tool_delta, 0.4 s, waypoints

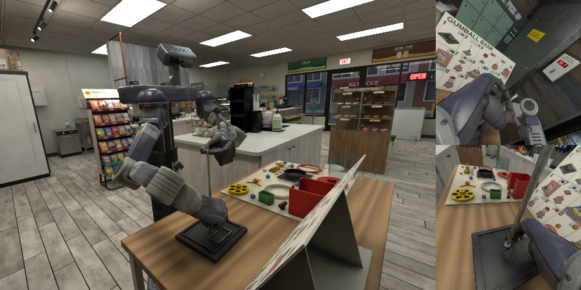R -33 364 540, -8 91 41, 98 0 19, 7, tips 15 33 124, 24 54 125, 6 57 125, -10 42 56, -22 42 51. L -35 147 534, -62 17 -77, -78 -2 62, 0, tips 18 -35 106, 19 -53 108, 6 -45 63, -10 -43 56, -22 -42 51. Base. Camera 1314, -1 22 98, 100 4 0

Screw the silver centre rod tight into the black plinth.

R498500505500500501493t501514496i498494497m499493496r500500500l501500500 L496500501500499500501t501496498i500504497m500500500r500500500l501501501 B500500500
